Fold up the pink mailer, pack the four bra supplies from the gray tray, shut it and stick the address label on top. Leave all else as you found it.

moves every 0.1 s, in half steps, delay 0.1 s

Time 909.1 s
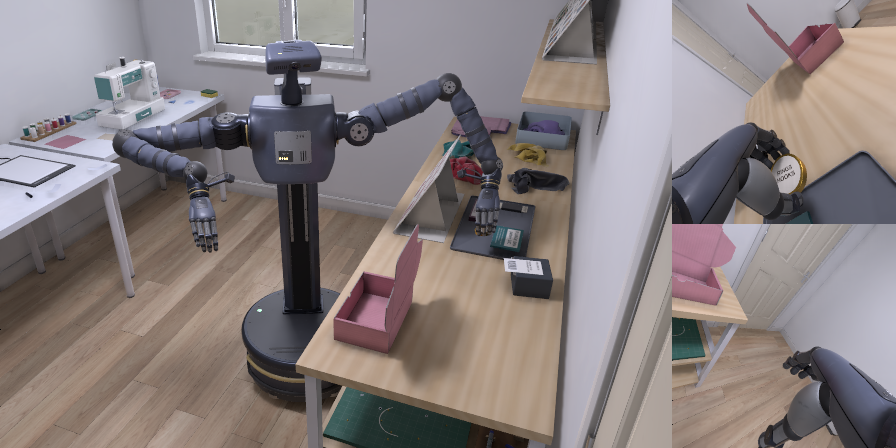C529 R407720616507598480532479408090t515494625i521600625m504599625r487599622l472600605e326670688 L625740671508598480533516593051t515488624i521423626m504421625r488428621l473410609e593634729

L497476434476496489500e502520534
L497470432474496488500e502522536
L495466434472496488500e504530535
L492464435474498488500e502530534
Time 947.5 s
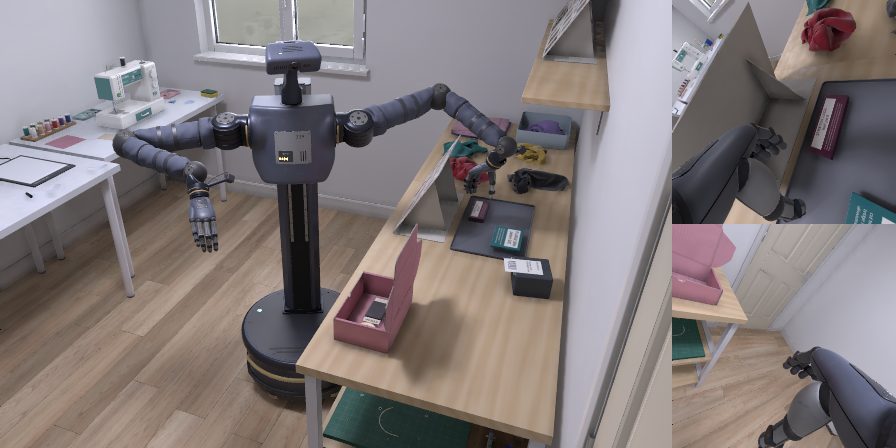C529 R407720616507598480532479408090t515494625i521600625m504599625r487599622l472600605e326671689 L633730724500599486559489420072t515497625i521410625m504410626r487410622l472408608e590649754

L520506585513446504500e509484469
L514502552508466502500e507492477
hold
hold
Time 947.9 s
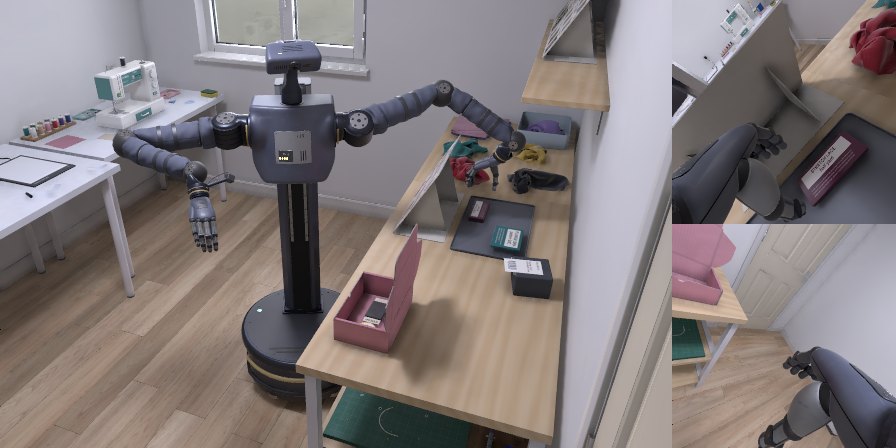C529 R407720616507598480532479408090t515494625i521600625m504599625r487599622l472600605e326671689 L638731741501600495585496447072t515497625i521410625m504410626r487410622l472408608e592645749

L498500499
L500504506502498501500
L508524536506478502500
L515550561509460505500
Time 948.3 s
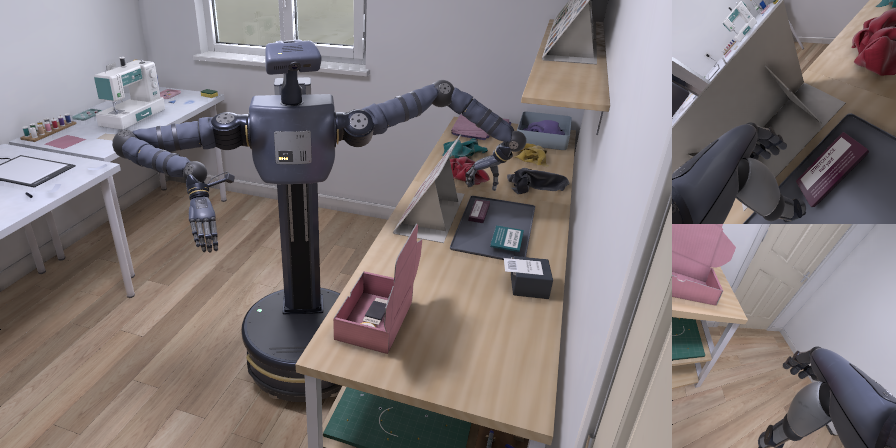C529 R407720616507598480532479408090t515494625i521600625m504599625r487599622l472600605e326671689 L638732742501600496587497450072t515497625i521410625m504410626r487410622l472408608e593647747

L514584544506470502500
L506606514502490501500
L500572500
L500522500
